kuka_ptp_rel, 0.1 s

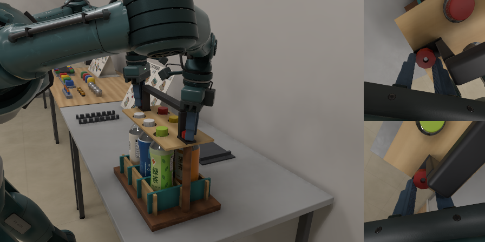R joints 111 45 -115 103 -74 78 -88, 449 -205 989, -5 4 -100, 64 77 0, 29. L joints 109 34 -110 109 -80 73 31, 432 109 988, 5 -4 -100, -65 -76 0, 28. Torso joints 405. Base. Camera 107 -806 1262, 44 83 -33, 89 -46 2

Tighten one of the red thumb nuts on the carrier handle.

R: PTP_REL {A1 1.02, A2 0.53, A3 -1.02, A4 0.84, A5 0.20, A6 -1.03, A7 11.02}
R: GRIP(25.1)
L: PTP_REL {A1 -0.64, A2 0.40, A3 0.79, A4 -0.56, A5 0.39, A6 0.50, A7 -11.92}
L: GRIP(25.1)
